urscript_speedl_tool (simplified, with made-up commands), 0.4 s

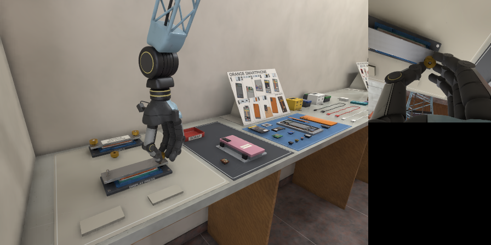R -69 298 554, 0 100 -1, 65 1 76, 14, tips 0 -20 176, 30 15 177, 0 17 177, -30 8 174. Base. Camera 358, 0 33 94, 100 1 0

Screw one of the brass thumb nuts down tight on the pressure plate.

speedl(in_tool([0.010, -0.023, -0.002, -0.02, 0.01, 2.09]), a=5)
rq_move(255)
set_thumb([0.000, 0.000, 0.000])
set_index([0.000, 0.003, 0.001])
set_middle([0.000, 0.000, 0.000])
set_ring([0.000, 0.002, 0.003])
set_base([0.000, 0.000, 0.000])
